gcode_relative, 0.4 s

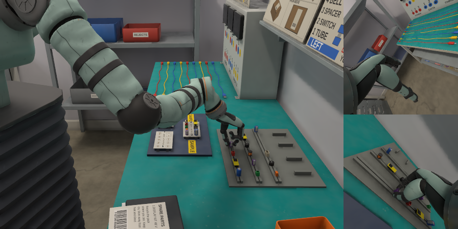R 340 -589 28, 0 0 -100, 35 -94 0, 2, tips 13 29 105, 13 50 105, 6 36 62. L 554 82 255, 0 0 -100, -100 0 0, 81, tips 13 10 103, 18 -89 104, 3 -89 105. Base. Camera -493 -743 511, 84 35 -42, 38 -92 -2

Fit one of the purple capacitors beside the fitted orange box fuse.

T1 G91 G1 X-0.5 Y0.6 Z3.1 A0.0 B0.0 C0.0 S0.0
T1 M100 (thumb) 0.1 0.9 -0.7
T1 M100 (index) -0.1 -0.1 -0.7
T1 M100 (middle) 0.0 0.0 -1.1
